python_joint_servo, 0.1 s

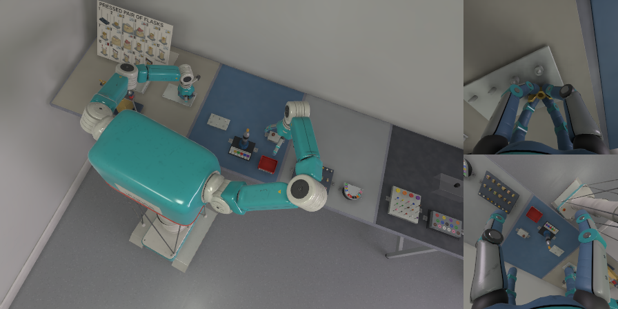R joints -16 134 31 112 -47 82 122, 338 -363 1281, 0 0 -100, 0 100 0, 126, tips 0 -73 123, 72 0 123, 0 72 123, -72 0 123. L joints 61 31 -75 64 -106 72 -17, 518 197 871, -2 0 -100, 48 -88 -1, 11, tips 0 12 123, 12 0 123, 0 -12 124, -12 0 123. Torso joints 582. Base. Camera -293 -350 2419, 38 10 -92, 47 -88 10
right.servo_j([-0.278, 2.344, 0.533, 1.952, -0.817, 1.427, 2.134])
right.gripper.move(0.126)
right.move_thumb(0.000, -0.073, 0.123)
right.move_index(0.072, 0.000, 0.123)
right.move_middle(0.000, 0.072, 0.123)
right.move_ring(-0.072, 0.000, 0.123)
left.servo_j([1.059, 0.545, -1.306, 1.116, -1.844, 1.259, -0.291])
left.gripper.move(0.011)
left.move_thumb(0.000, 0.012, 0.123)
left.move_index(0.012, 0.000, 0.123)
left.move_middle(0.000, -0.012, 0.124)
left.move_ring(-0.012, 0.000, 0.123)
torso.move(0.582)
base.move(0.000, 0.000, 0.000)

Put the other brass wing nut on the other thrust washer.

left.servo_j([1.058, 0.544, -1.306, 1.114, -1.844, 1.258, -0.292])
left.gripper.move(0.000)
left.move_thumb(0.000, 0.000, 0.117)
left.move_index(-0.003, 0.000, 0.113)
left.move_middle(0.000, 0.007, 0.113)
left.move_ring(0.004, 0.000, 0.113)
